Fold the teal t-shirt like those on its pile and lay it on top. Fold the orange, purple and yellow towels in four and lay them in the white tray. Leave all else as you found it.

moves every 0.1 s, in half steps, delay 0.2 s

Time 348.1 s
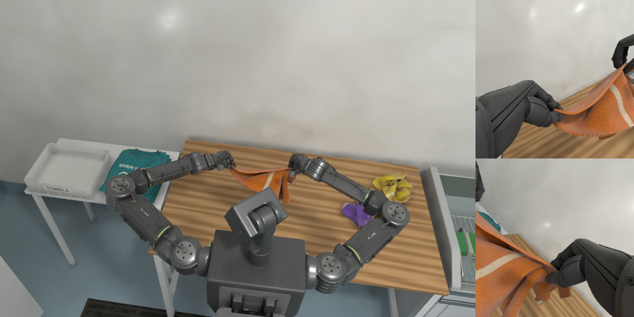C545 R563787521479595523487474596002t511528606i518543606m502542606r489539603l476540592e630758441 L504787523554584507471526408000t512466605i519457606m504457606r489462602l476460592e407751456

hold
hold
hold
hold
hold
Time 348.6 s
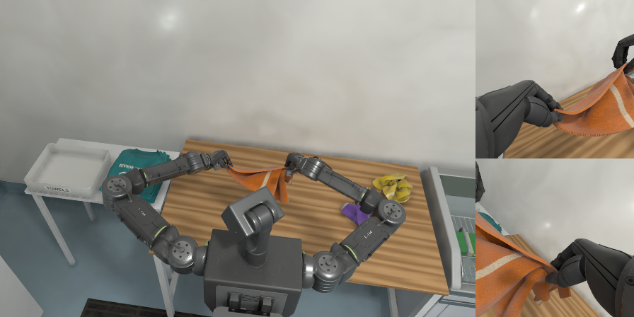C545 R560787522479595523487474596002t511528606i518543606m502542606r489539603l476540592e627758443 L502787524555584507472526408000t512466605i519457606m504457606r489462602l476460592e405751456

R492500499 L489500500
Rt506538481i497480490
Rt504528488i499489495m502497498r500506501l498505501
Rt502504497i500508500m501512500r499516501l497519502
Rt501484499i500523500m500525501r498529501l499526501
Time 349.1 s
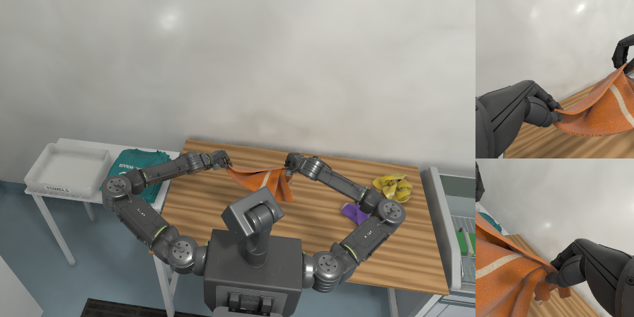C545 R560787522480595523486474596002t511528606i518543606m502542606r489539603l476540592e627758443 L501787524555583507472526408000t512466605i519457606m504457606r489462602l476460592e405751455

Rt501478499i498523499m501525499r500527500l502525499
Rt500477500i498517499r501516498
Rt500489500i499510499r502507498l502508498
Rm500502500l501504499
hold
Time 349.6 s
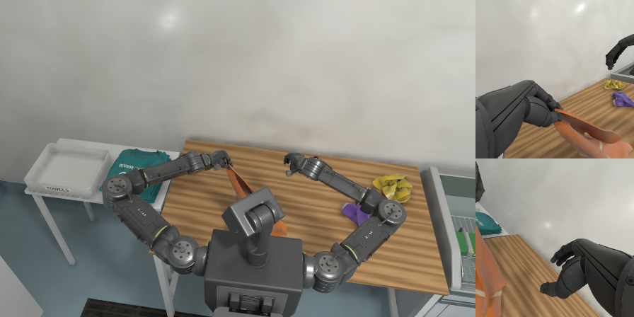C545 R560787522479595523487474596045t513510604i517566605m503569605r489569603l476569593e627758443 L501787524555584507472526408000t512466605i519457606m504457606r489462602l476460592e405751455

hold
hold
hold
hold
hold
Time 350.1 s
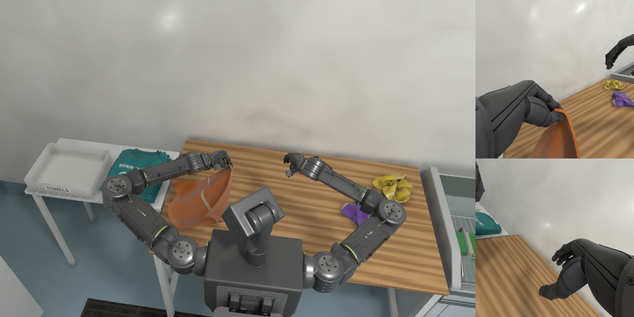C545 R560787522479595523487474596049t513508605i518570605m503570605r489570602l477572592e627758443 L501787524555584507472526408000t512466605i519458606m504457605r489462602l476460592e405751455

R497502497
R509502495
R525502493
R538500492
R545500491
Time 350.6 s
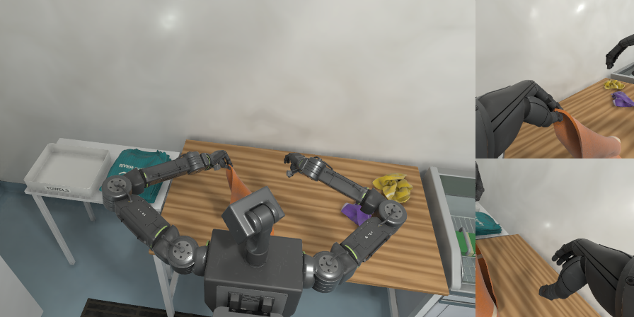C545 R561787521479595523487474596049t513508605i518570605m503570605r489570602l477572592e627758442 L501787524555583507472526408000t512466605i519458606m504457606r489462602l476460592e405751455

R547500491
R545502491
R531502493
hold
hold
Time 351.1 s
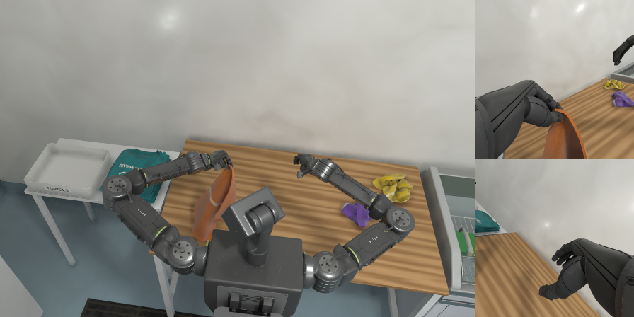C545 R571787520479595523487474596049t513508605i518570605m503570605r489570602l477572592e632758436 L502787523555584507472526408000t512466605i519458606m504457605r489462602l476460592e405751455

hold
hold
hold
hold
R493502497
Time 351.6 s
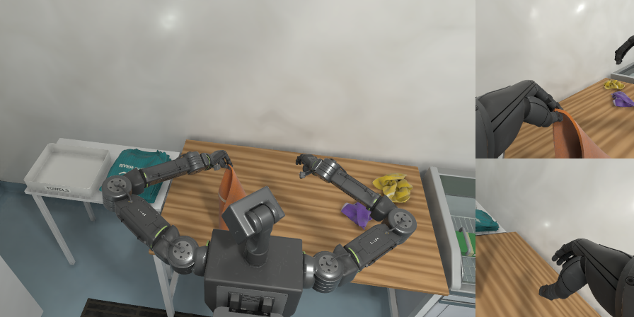C545 R572787520479595523487474596049t513508605i518570605m503570605r489570602l477572592e633759434 L501787524555583507472526408000t512466605i519458606m504457606r489462602l476460592e405751455

R493504497
hold
hold
hold
hold
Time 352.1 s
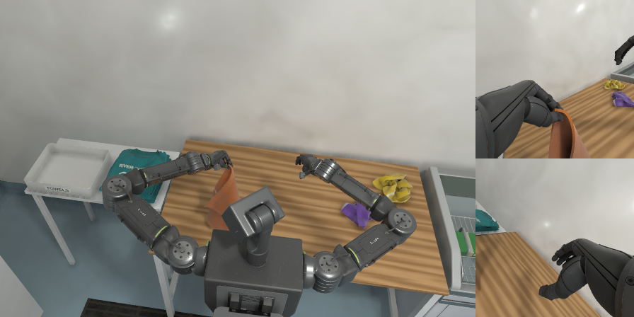C545 R572787520479595523487474596049t513508605i518570605m503570605r489570602l477572592e633759434 L501787524555584507472526408000t512466605i519458606m504457606r489462602l476460592e405751455

hold
hold
hold
hold
hold
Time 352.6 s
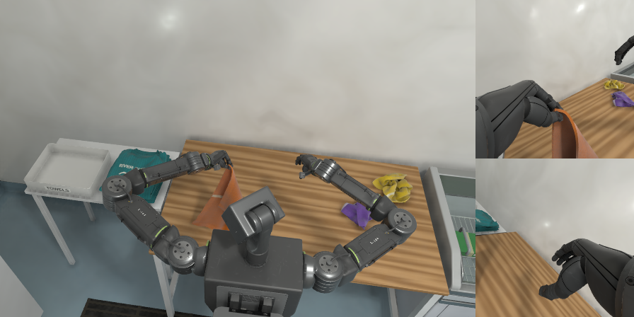C545 R572787520479595523487474596049t513508605i518570605m503570605r489570602l477572592e633759434 L501787524555584507472526408000t512466605i519458606m504457606r489462602l476460592e405751455

hold
hold
hold
hold
hold
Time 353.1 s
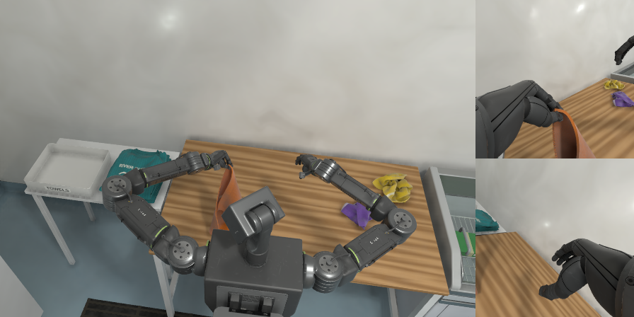C545 R572787520479595523487474596049t513508605i518570605m503570605r489570602l477572592e633759434 L501787524555584507472526408000t512466605i519458606m504457606r489462602l476460592e405751455

hold
hold
hold
hold
hold
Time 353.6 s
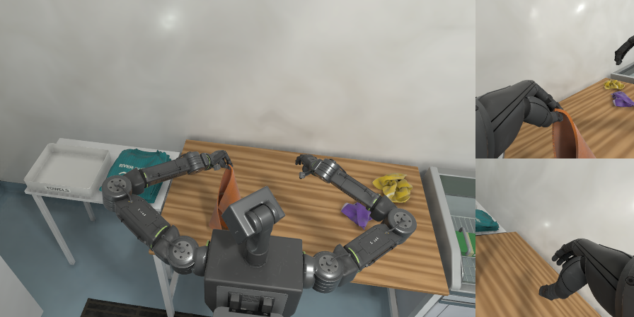C545 R572787520479595523487474596049t513508605i518570605m503570605r489570602l477572592e633759434 L501787524555584507472526408000t512466605i519458606m504457606r489462602l476460592e405751455

hold
hold
hold
hold
hold
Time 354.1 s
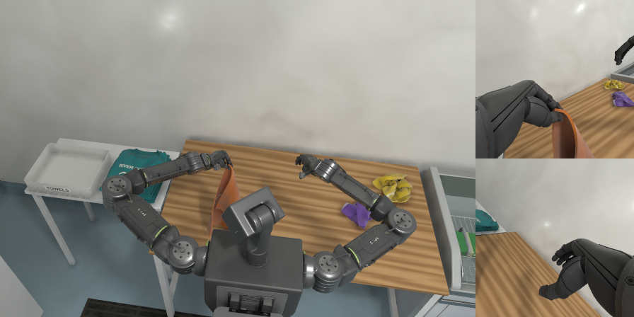C545 R572787520479595523487474596049t513508605i518570605m503570605r489570602l477572592e633759434 L501787524555584507472526408000t512466605i519458606m504457606r489462602l476460592e405751455

hold
hold
hold
hold
hold
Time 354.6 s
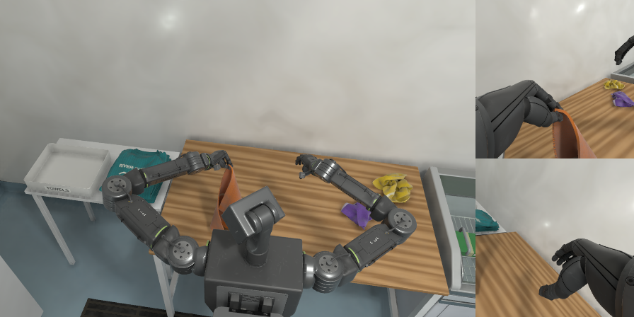C545 R572787520479595523487474596049t513508605i518570605m503570605r489570602l477572592e633759434 L501787524555584507472526408000t512466605i519458606m504457606r489462602l476460592e405751455

hold
hold
hold
hold
hold
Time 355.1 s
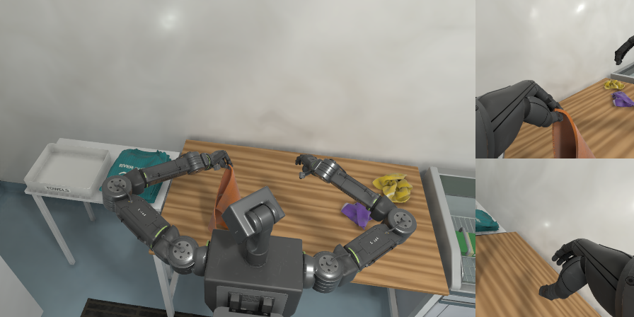C545 R572787520479595523487474596049t513508605i518570605m503570605r489570602l477572592e633759434 L501787524555584507472526408000t512466605i519458606m504457606r489462602l476460592e405751455

hold
hold
hold
hold
hold
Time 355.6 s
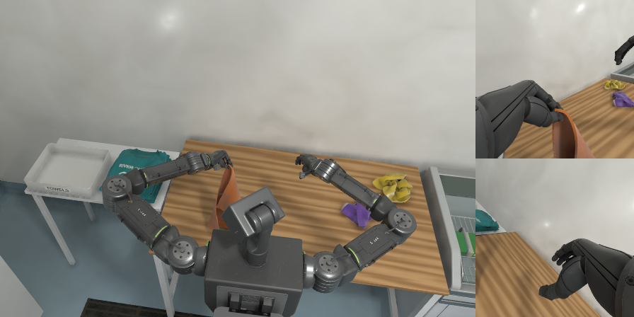C545 R572787520479595523487474596049t513508605i518570605m503570605r489570602l477572592e633759434 L501787524555584507472526408000t512466605i519458606m504457606r489462602l476460592e405751455

hold
hold
hold
hold
hold
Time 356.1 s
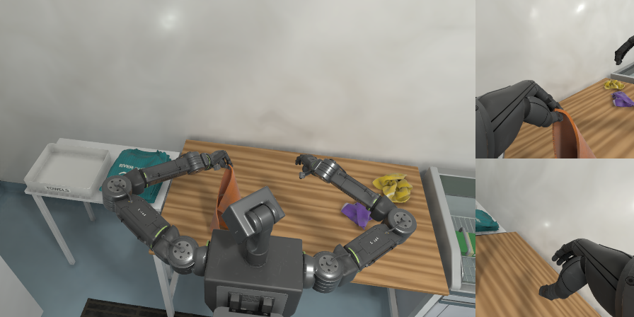C545 R572787520479595523487474596049t513508605i518570605m503570605r489570602l477572592e633759434 L501787524555584507472526408000t512466605i519458606m504457606r489462602l476460592e405751455

hold
hold
hold
hold
hold
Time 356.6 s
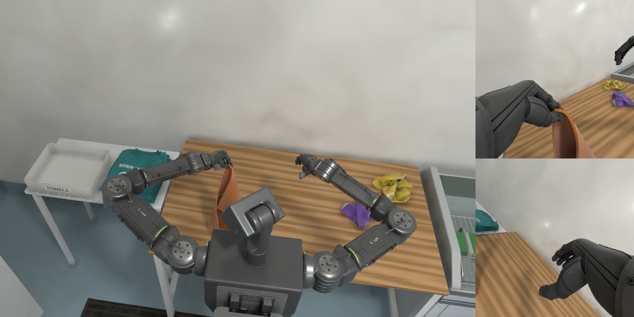C545 R572787520479595523487474596049t513508605i518570605m503570605r489570602l477572592e633759434 L501787524555584507472526408000t512466605i519458606m504457606r489462602l476460592e405751455

hold
hold
hold
hold
hold
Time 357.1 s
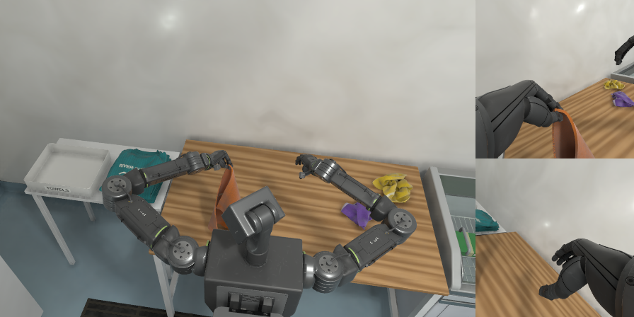C545 R572787520479595523487474596049t513508605i518570605m503570605r489570602l477572592e633759434 L501787524555584507472526408000t512466605i519458606m504457606r489462602l476460592e405751455

hold
hold
hold
hold
hold
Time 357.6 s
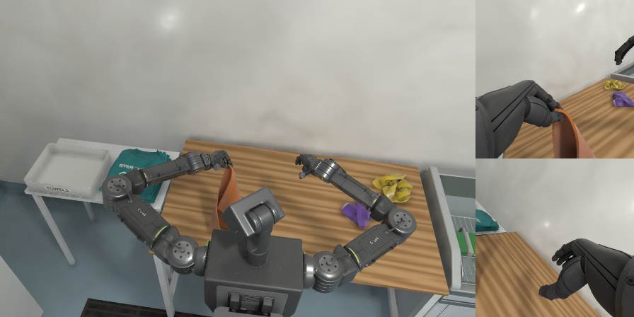C545 R572787520479595523487474596049t513508605i518570605m503570605r489570602l477572592e633759434 L501787524555584507472526408000t512466605i519458606m504457606r489462602l476460592e405751455

hold
hold
hold
hold
hold
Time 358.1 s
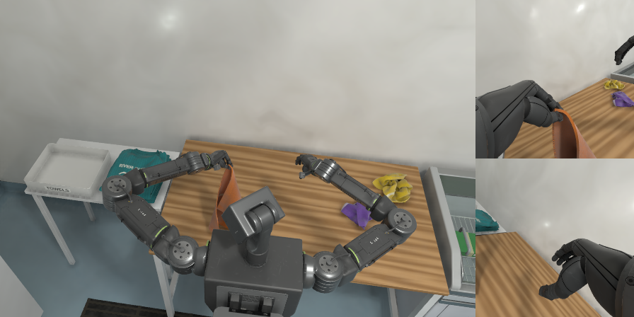C545 R572787520479595523487474596049t513508605i518570605m503570605r489570602l477572592e633759434 L501787524555584507472526408000t512466605i519458606m504457606r489462602l476460592e405751455

hold
hold
hold
hold
hold
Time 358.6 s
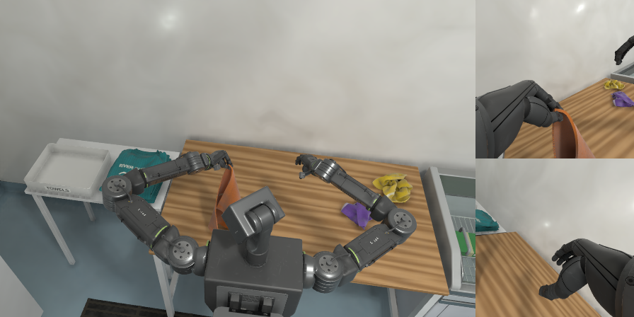C545 R572787520479595523487474596049t513508605i518570605m503570605r489570602l477572592e633759434 L501787524555584507472526408000t512466605i519458606m504457606r489462602l476460592e405751455

hold
hold
hold
hold
hold
hold
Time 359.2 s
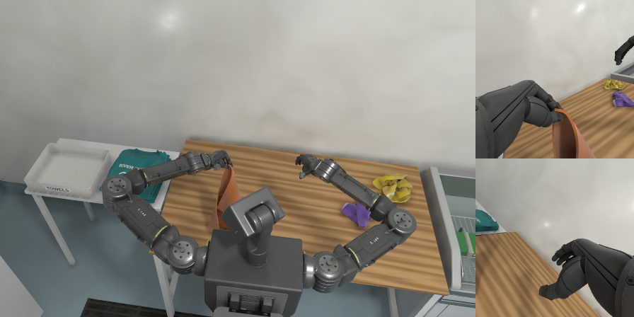C545 R572787520479595523487474596049t513508605i518570605m503570605r489570602l477572592e633759434 L501787524555584507472526408000t512466605i519458606m504457606r489462602l476460592e405751455

hold
hold
hold
R489512489500506506500 L499496502501496509500
R484524480499512513500 L502494505499490517500
R482534475499514517500 L506490507498486525500
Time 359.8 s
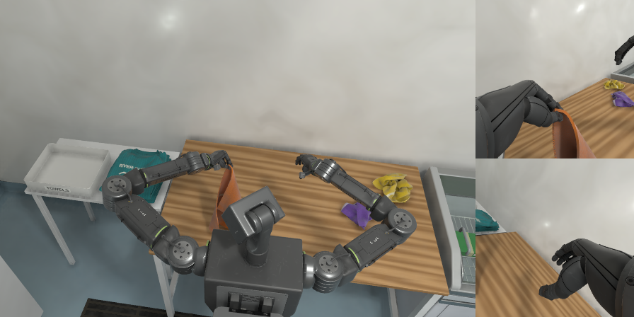C545 R572787520479595523487474596049t513508605i518570605m503570605r489570602l477572592e633759434 L501787524555584507472526408000t512466605i519458606m504457606r489462602l476460592e405751455

R483538473499516519500 L510490506498484530500
R481538473498516521500 L510488506498484530500
R481538473496516520500 L510488506498484530500
R479538472496516520500 L508488506498484530500
R479538472496518520500 L508490506498484530500
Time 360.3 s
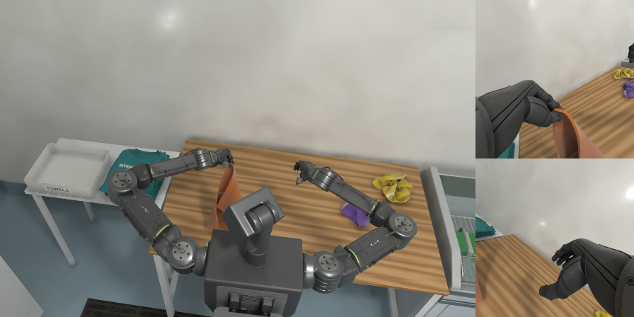C545 R570793516471592525499473596049t513508605i518570605m503570605r489570602l477572592e634763432 L503786525540591510476521405000t512466605i519457606m504457606r489462602l476460592e410747460

R479538472498518521500 L508490506498486530500
R481538473498516521500 L510490506498484530500e586450544
R481538473499516519500 L510490506498484530500e591448542
R481538473499516519500 L511490505498484530500
R480540474496516520500 L510490506498484530500
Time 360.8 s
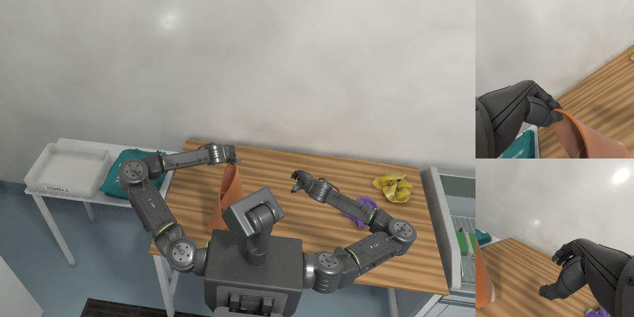C545 R566800511461588528514476596049t513508605i518570605m503570605r489570602l477572592e635768430 L505784527519597512483515403000t512466605i519457606m504457606r489462602l476460592e419740466

R480540474496516520500 L510492506498486530500e602448530
R478540474496516520500e514516467 L510492506498486532500e609440524
R479538472498518521500 L510490506498484532500e617434516
R479538472498518521500 L510490506498484530500e621436511
R481538473499518519500 L510490506498484530500e623440506
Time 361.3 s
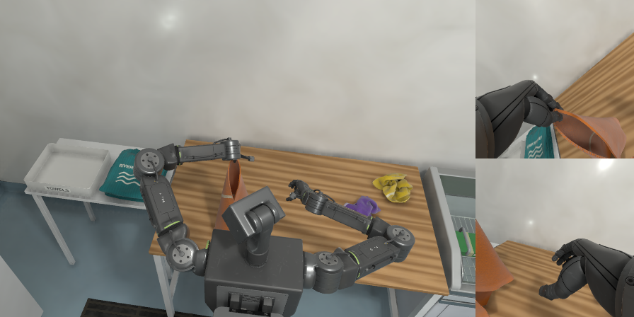C545 R563807506452582531528481594049t513508605i518570605m503570605r489570602l477572592e635774428 L507782529497599511491511401000t512466605i519457606m504457606r489462602l476460592e431732470

R481538473499516519500 L510492506498484530500e625446502
R481538473499516519500 L508492506498484530500e628454499
R478538474498516521500 L508492508500484530500e629464497
R478538474496518520500 L510492508500484530500e627478497
R478538474496518520500 L510492508500484530500e627488497
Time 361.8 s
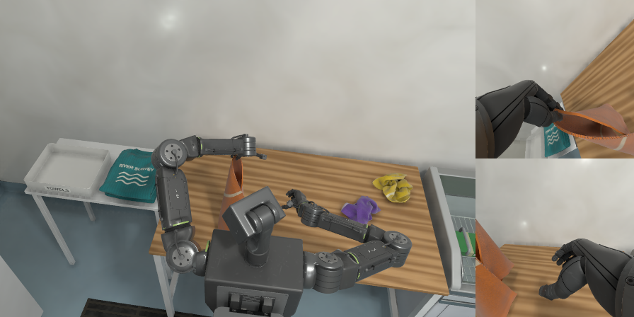C545 R560815501445575536542487590049t513508605i518570605m503570605r489570602l477572592e634780426 L509780530475597508500508400000t512465605i519457606m504457606r489462602l476460592e449720470

R478540474498518521500 L510492508498484530500e626496494
R481540473498516521500 L508492508498486530500e625502491
R481538473499516519500 L507492505499486528500e625506487
R484526480 L506494502500490520500e602508488
R488514488500506506500
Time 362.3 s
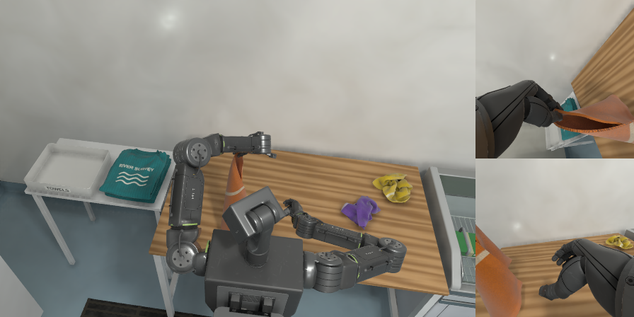C545 R556822496440568542554496584049t513508605i518570605m503570605r489570602l477572592e632788425 L511778532455589503509508401000t512465605i519457606m504457606r489462602l476460592e467716468

L496500498500498504500
hold
hold
hold
hold
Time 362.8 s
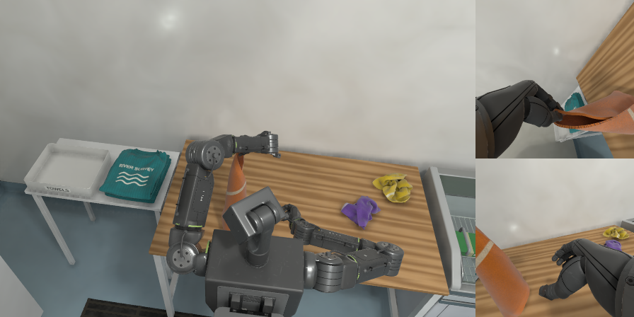C545 R555825494438565545558500581049t513508605i518570605m503570605r489570602l477572592e631791424 L512777533447585500513509401000t512465605i519457606m504457606r489462602l476460592e475715467

hold
R498502499
R497502501 L494500498
hold
hold
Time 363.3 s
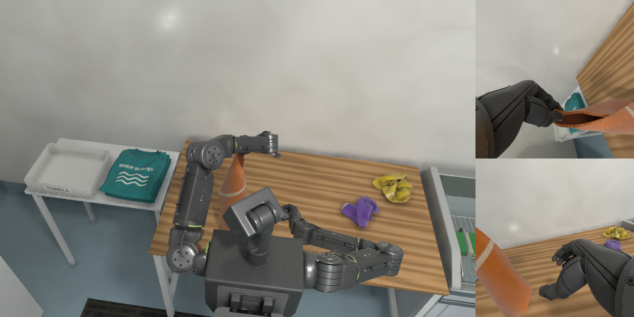C545 R555825494438565545558500581049t513508605i518570605m503570605r489570602l477572592e631791424 L513777533447585500513509401000t512465605i519457606m504457606r489462602l476460592e475715467

hold
hold
hold
hold
hold
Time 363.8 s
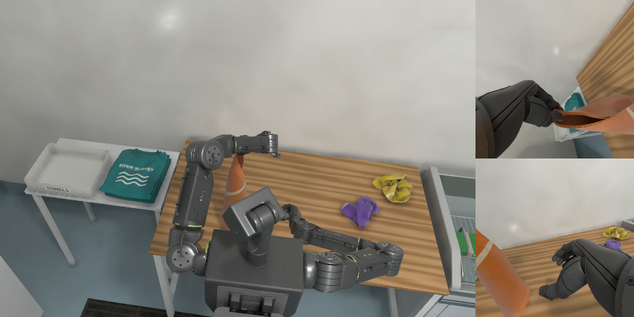C545 R555825494438565545558500581049t513508605i518570605m503570605r489570602l477572592e632791424 L512777533447585500513509401000t512465605i519457606m504457606r489462602l476460592e475715467

hold
hold
hold
hold
hold
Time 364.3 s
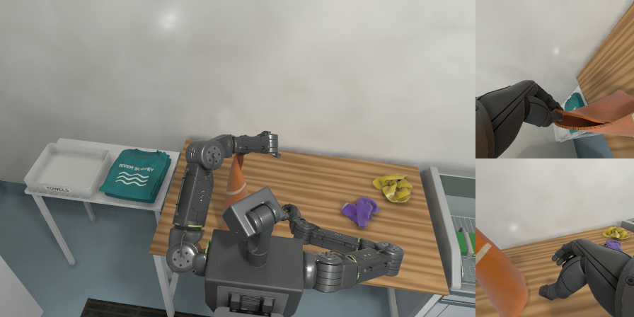C545 R555825494438565545558500581049t513508605i518570605m503570605r489570602l477572592e632791424 L512777533447585500513509401000t512465605i519457606m504457606r489462602l476460592e475715467

hold
hold
hold
hold
hold
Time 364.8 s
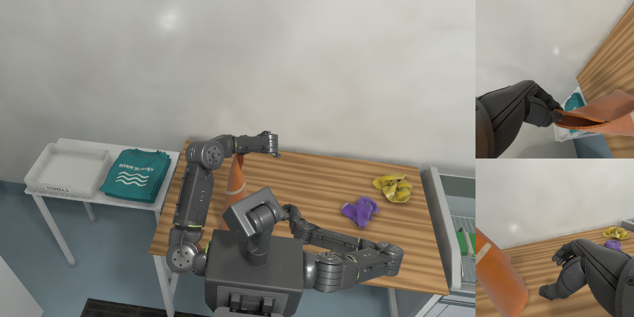C545 R555825494438565545558500581049t513508605i518570605m503570605r489570602l477572592e632791424 L513777533447585500513509401000t512465605i519457606m504457606r489462602l476460592e475715467

hold
hold
hold
hold
hold
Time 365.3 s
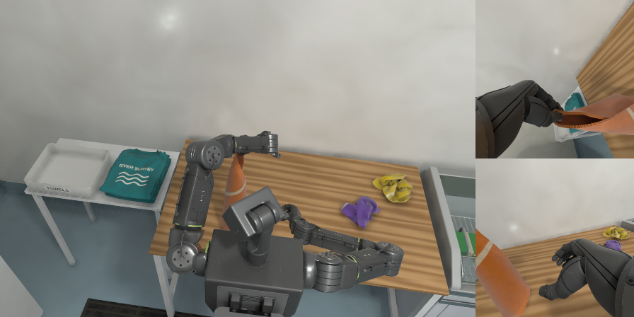C545 R555825494438565545558500581049t513508605i518570605m503570605r489570602l477572592e632791424 L513777533447585500513509401000t512465605i519457606m504457606r489462602l476460592e475715467

hold
hold
hold
hold
hold
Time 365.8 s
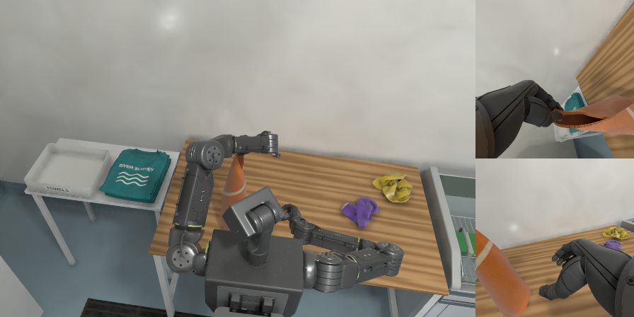C545 R555825494438565545558500581049t513508605i518570605m503570605r489570602l477572592e632791424 L513777533447585500513509401000t512465605i519457606m504457606r489462602l476460592e475715467

hold
hold
hold
hold
hold
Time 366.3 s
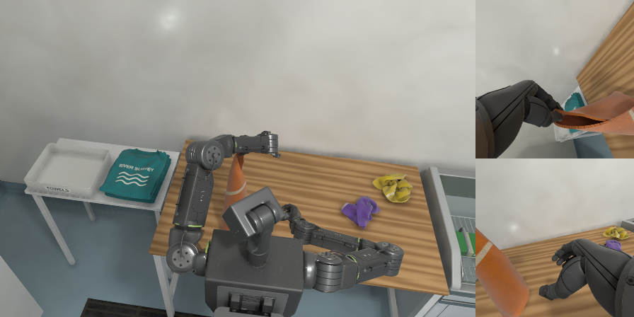C545 R555825494438565545558500581049t513508605i518570605m503570605r489570602l477572592e632791424 L513777533447585500513509401000t512465605i519457606m504457606r489462602l476460592e475715467

hold
hold
hold
hold
hold
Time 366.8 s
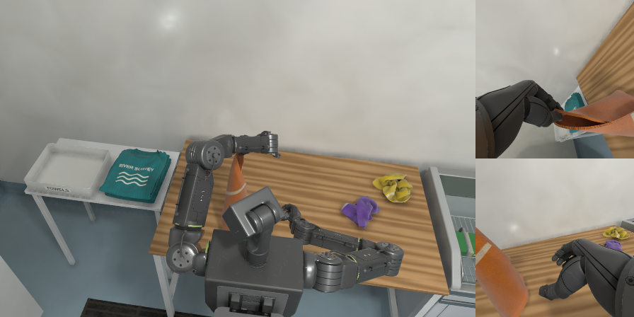C545 R555825494438565545558500581049t513508605i518570605m503570605r489570602l477572592e632791424 L513777533447585500513509401000t512465605i519457606m504457606r489462602l476460592e475715467

hold
hold
hold
hold
hold
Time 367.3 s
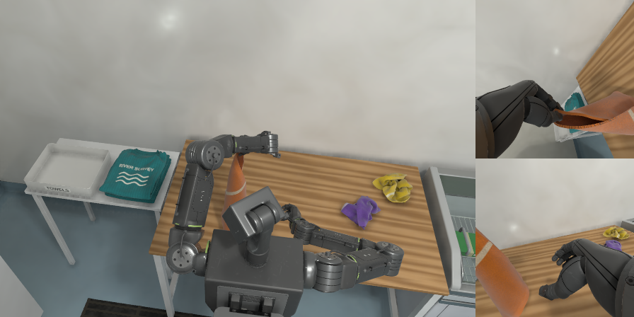C545 R555825494438565545558500581049t513508605i518570605m503570605r489570602l477572592e632791424 L513777533447585500513509401000t512465605i519457606m504457606r489462602l476460592e475715467

hold
hold
hold
hold
hold
hold
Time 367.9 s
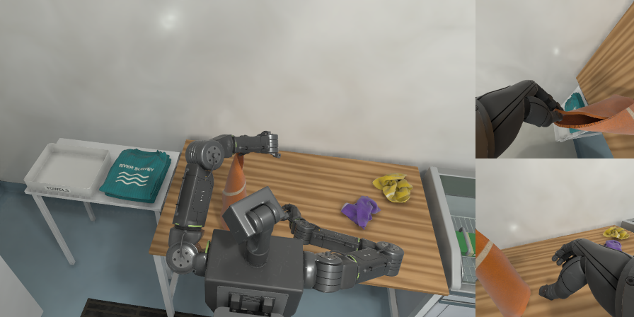C545 R555825494438565545558500581049t513508605i518570605m503570605r489570602l477572592e632791424 L513777533447585500513509401000t512465605i519457606m504457606r489462602l476460592e475715467

hold
hold
hold
hold
hold
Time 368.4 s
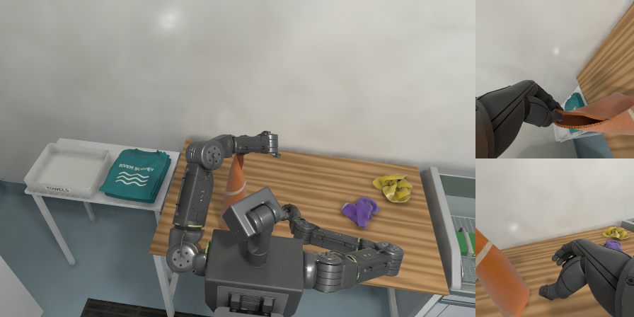C545 R555825494438565545558500581049t513508605i518570605m503570605r489570602l477572592e632791424 L513777533447585500513509401000t512465605i519457606m504457606r489462602l476460592e475715467

hold
hold
hold
hold
hold
hold
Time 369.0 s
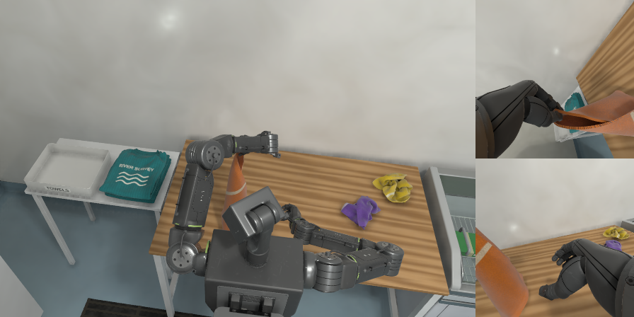C545 R555825494438565545558500581049t513508605i518570605m503570605r489570602l477572592e632791424 L513777533447585500513509401000t512465605i519457606m504457606r489462602l476460592e475715467

hold
hold
hold
hold
hold
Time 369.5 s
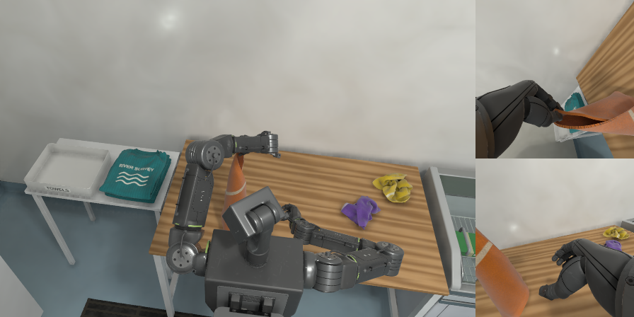C545 R555825494438565545558500581049t513508605i518570605m503570605r489570602l477572592e632791424 L513777533447585500513509401000t512465605i519457606m504457606r489462602l476460592e475715467

hold
hold
hold
hold
hold
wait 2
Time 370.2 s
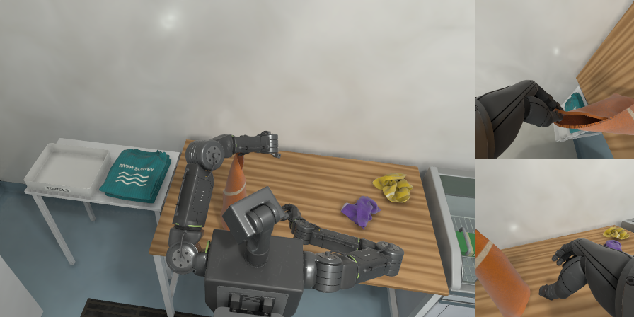C545 R555825494438565545558500581049t513508605i518570605m503570605r489570602l477572592e632791424 L513777533447585500513509401000t512465605i519457606m504457606r489462602l476460592e475715467

hold
hold
hold
hold
hold
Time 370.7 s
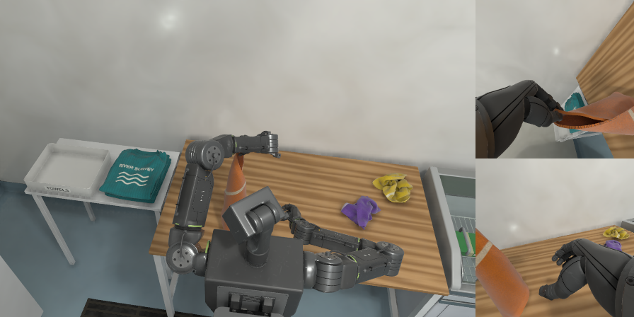C545 R555825494438565545558500581049t513508605i518570605m503570605r489570602l477572592e632791424 L513777533447585500513509401000t512465605i519457606m504457606r489462602l476460592e475715467

hold
hold
hold
hold
hold
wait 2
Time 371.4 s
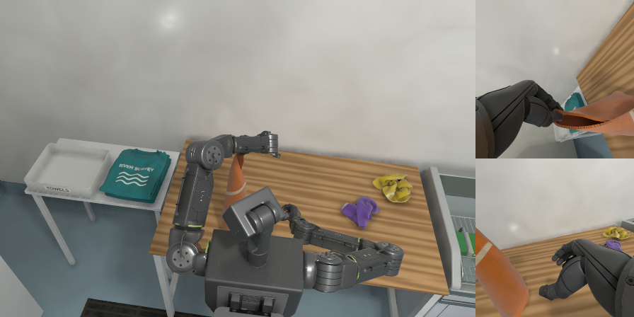C545 R555825494438565545558500581049t513508605i518570605m503570605r489570602l477572592e632791424 L513777533447585500513509401000t512465605i519457606m504457606r489462602l476460592e475715467

hold
hold
hold
hold
hold
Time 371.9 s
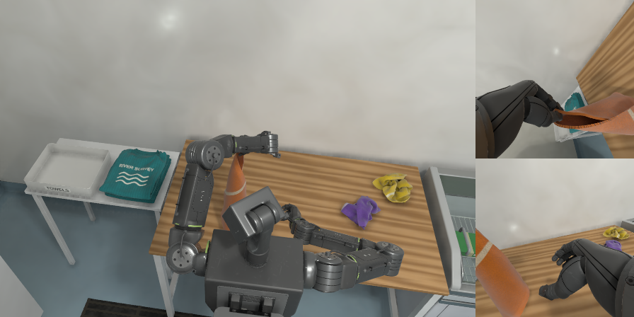C545 R555825494438565545558500581049t513508605i518570605m503570605r489570602l477572592e632791424 L513777533447585500513509401000t512465605i519457606m504457606r489462602l476460592e475715467

hold
hold
hold
hold
hold
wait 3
